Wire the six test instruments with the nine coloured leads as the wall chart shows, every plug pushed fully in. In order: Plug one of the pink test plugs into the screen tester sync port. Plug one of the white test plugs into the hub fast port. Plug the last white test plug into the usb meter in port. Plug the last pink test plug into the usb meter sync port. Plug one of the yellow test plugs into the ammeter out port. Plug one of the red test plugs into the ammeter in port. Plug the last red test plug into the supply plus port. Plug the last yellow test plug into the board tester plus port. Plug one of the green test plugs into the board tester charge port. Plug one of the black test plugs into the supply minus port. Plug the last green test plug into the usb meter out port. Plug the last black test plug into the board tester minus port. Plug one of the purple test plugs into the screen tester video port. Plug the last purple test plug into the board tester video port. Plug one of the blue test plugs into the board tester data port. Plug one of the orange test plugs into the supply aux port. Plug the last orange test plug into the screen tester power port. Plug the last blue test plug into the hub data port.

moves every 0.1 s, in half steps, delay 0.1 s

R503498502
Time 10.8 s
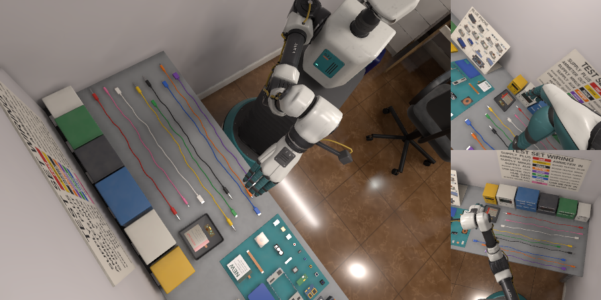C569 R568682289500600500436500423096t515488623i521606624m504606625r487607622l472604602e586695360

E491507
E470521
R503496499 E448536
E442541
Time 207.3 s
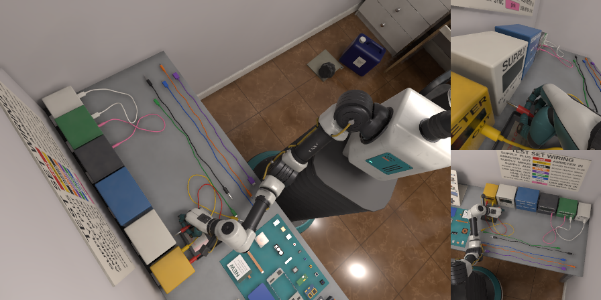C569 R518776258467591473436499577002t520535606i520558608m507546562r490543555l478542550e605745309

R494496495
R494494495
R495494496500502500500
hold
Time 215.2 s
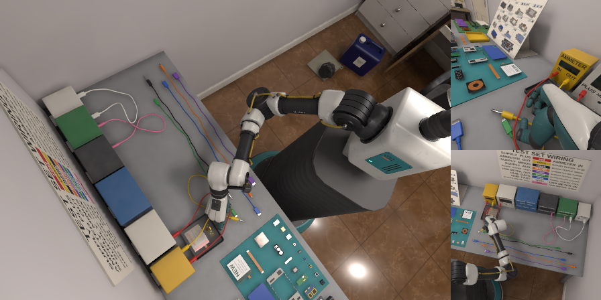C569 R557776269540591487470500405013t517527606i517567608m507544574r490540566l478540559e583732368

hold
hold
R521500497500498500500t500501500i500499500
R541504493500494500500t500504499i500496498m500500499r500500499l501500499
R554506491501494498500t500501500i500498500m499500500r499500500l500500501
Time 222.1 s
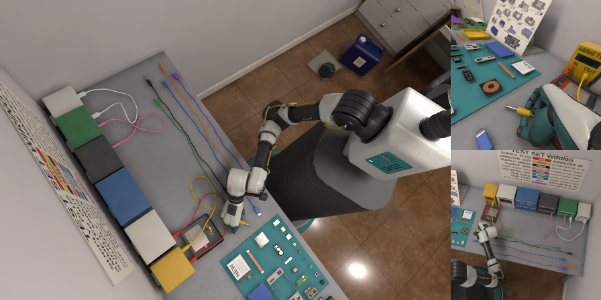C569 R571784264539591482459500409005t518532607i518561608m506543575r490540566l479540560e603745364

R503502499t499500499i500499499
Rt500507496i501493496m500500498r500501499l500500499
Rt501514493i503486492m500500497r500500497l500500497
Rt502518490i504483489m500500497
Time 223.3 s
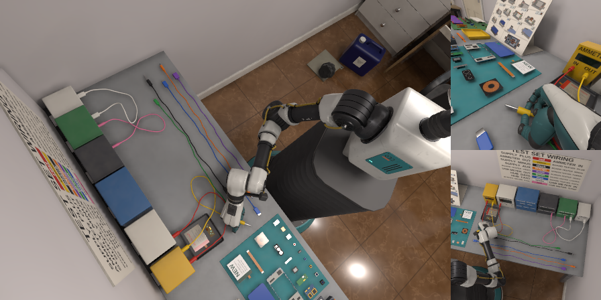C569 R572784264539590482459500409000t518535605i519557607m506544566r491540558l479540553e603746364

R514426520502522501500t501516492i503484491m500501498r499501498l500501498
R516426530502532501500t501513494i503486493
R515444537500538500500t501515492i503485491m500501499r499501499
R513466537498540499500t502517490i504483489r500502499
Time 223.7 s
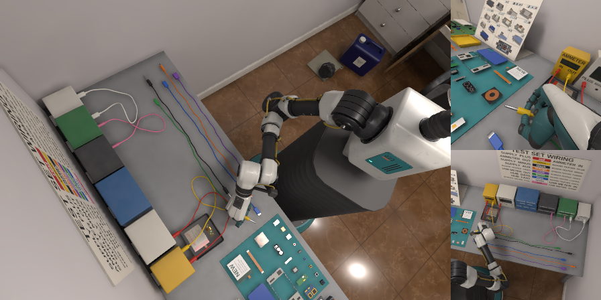C569 R574772269535591477444500417001t518535606i518557608m506544563r490541556l478542551e602742372

R508486538500540500500i504482488
R506492538500540500500
R503494539500540500500
R499494538500540500500
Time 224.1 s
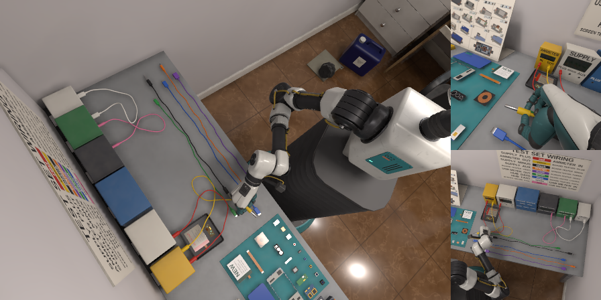C569 R575768277527591467423500436001t518535606i518557608m506545563r490543556l478542551e609740381

R495496538502540501500
R491496536502540501500
R488496534500540500500
R484496532500540500500
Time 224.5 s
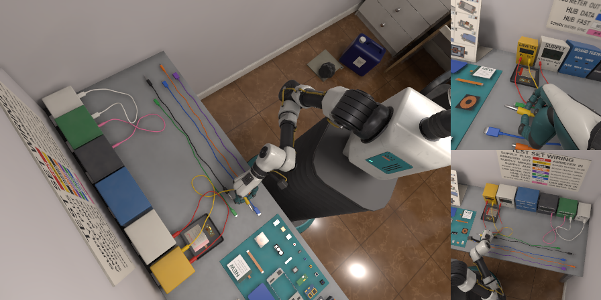C569 R573768284517591461409500460001t518535606i518557608m506545563r490543556l478542551e619740385

R482496531502540501500t502516491i504484490
R481498533502540501500t501511494i502488493m500501499l500501499
R481496533500540500500
R480498532500540500500t501513493i501486492
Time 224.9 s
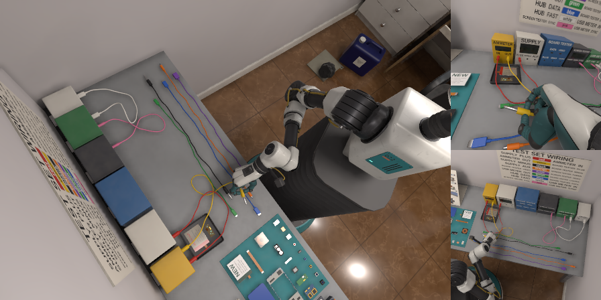C569 R569767291506591458401500486001t517534606i524556608m506545562r490543555l478542551e626740385

R475498532502540501500t502510495i495491495
R473498531502540501500t504510495
R471496532502540501500i500491495
R470498534500540500500t503510495l500499501
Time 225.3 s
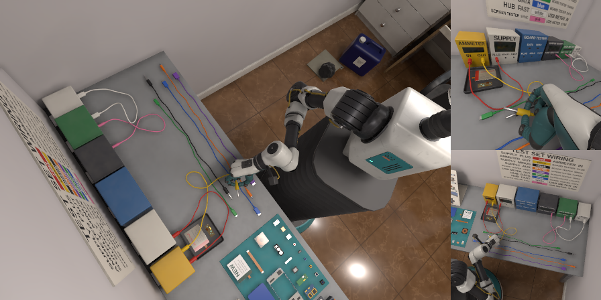C569 R563767298494591458401500514002t517534607i520557608m506546562r490543555l478543550e628741385

R465498534500540500500
R464498533502540501500t502509495i501492495m500499501
R459496533502540501500i501492496
R456498534502540501500t502511494i502490494l501500500
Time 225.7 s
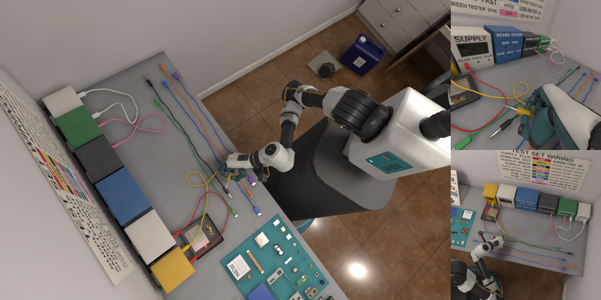C569 R556767306483590461409500540002t518534606i519557608m506545562r490543556l478542551e623740385

R448498537502540501500t501509496i501492496
R441498538500540500500
R432496538500540500500t501510495i501490495
R419498538503540499500t502509496i502491496
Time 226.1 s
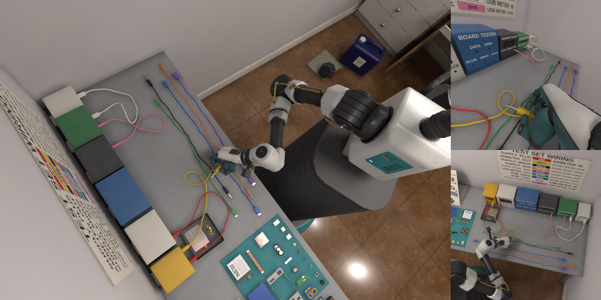C569 R544767314473590467423500564002t518534606i518557608m506545563r490543556l478542551e609735387

R407498526503536499500t501510495i502491495
R396496503502528501500
R397496474500516500500t501511494i502488493
R403500448t501513493i502487492
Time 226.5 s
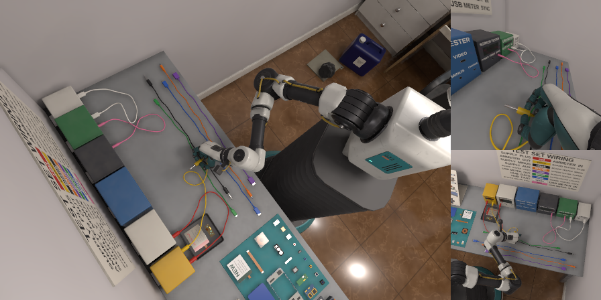C569 R525767318467591474439500579001t519534606i519557609m506545563r490543556l478542551e590725385

R418506426500496500500t502515492i503485490
R439512410502490501500t502516491i502484489
R457512410501488503500t502518490i503482488
R474510422499488502500i504483489
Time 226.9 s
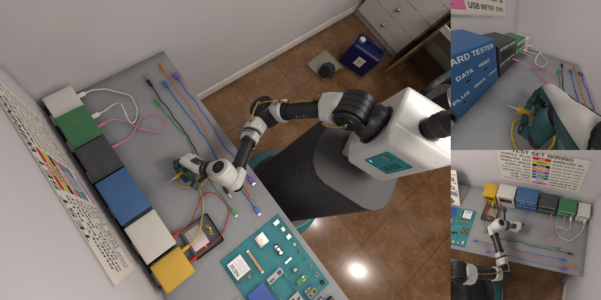C569 R509769304468591474437500578001t519535606i518557608m506545563r490543556l478542551e589738363

R485506448499490502500
R497502474
Rt501514493i503486492m500500499
Rt501509496i502490495m500501499r500501499l500501499
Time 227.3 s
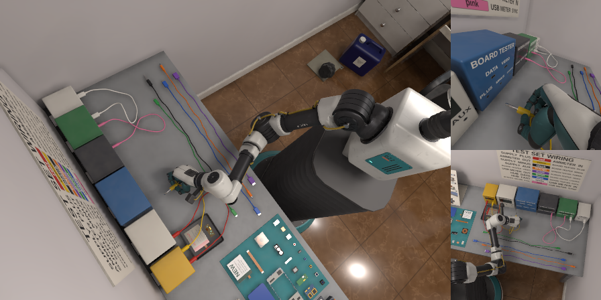C569 R506771295469591472434500575001t519535606i518557608m506545563r490543556l478542551e590743350

Rt501508497i502492496
Ri502491495
Rr500500501l500499501
hold
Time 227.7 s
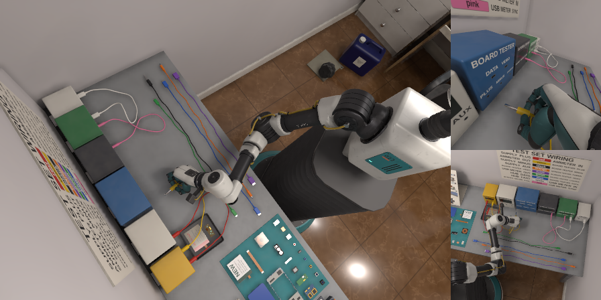C569 R506771295469591472433500575002t519534606i519557609m506546562r490544555l478543550e590743350

hold
R480512486500512500500
R462524473502522501500
R455524465502520501500
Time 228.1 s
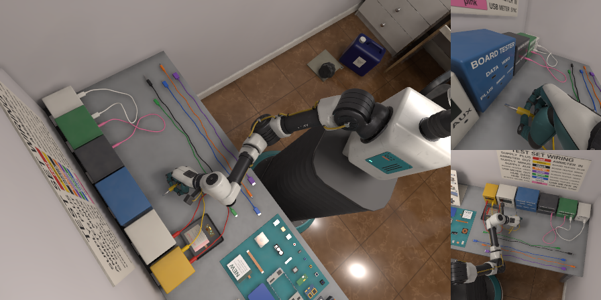C569 R504773294467591473437500578002t519534606i519557609m506546562r490544556l478542551e590743347

R460516467t501510495i502489493m500499501l501500500
R469506478499504502500t501512494i502488492
R480500486t501514493i502486491
R488496492t501513493i500487492
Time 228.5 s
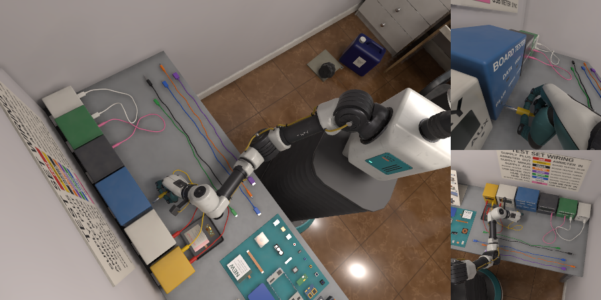C569 R496776288465591476443500582001t519534606i521557608m506545563r490544556l478542551e588742332

R493496492t501508496i501491495m500501499r499500499
R494496495
R495494496500498500500
hold
